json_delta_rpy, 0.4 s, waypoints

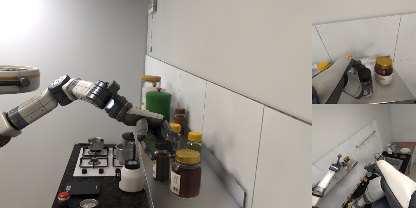R 253 23 273, 25 81 -53, 93 -35 -9, 96, tips 15 -12 123, 21 106 124, 4 106 125, -13 107 122, -28 104 102. L 639 331 76, 56 -13 -82, -51 -83 -22, 36, tips 15 -20 125, 24 -70 125, 6 -72 126, -10 -43 55, -22 -42 51. Camera 1060 -275 348, -58 79 -20, 80 60 5

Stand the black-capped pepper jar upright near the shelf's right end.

{"right": {"position": {"x": -0.1, "y": -0.1, "z": -0.1}}, "left": {"position": {"x": -0.2, "y": 0.0, "z": -0.3}, "rotation": {"roll": 0.1, "pitch": 0.3, "yaw": 0.7}, "grip": 0.63, "thumb": {"thumb_x": 0.6, "thumb_y": 14.8, "thumb_z": -0.9}, "index": {"index_x": 0.1, "index_y": -17.4, "index_z": -1.0}, "middle": {"middle_x": 0.0, "middle_y": -15.4, "middle_z": -1.0}, "ring": {"ring_x": 0.0, "ring_y": 2.0, "ring_z": 4.0}, "little": {"little_x": 0.0, "little_y": 2.0, "little_z": 4.0}}}
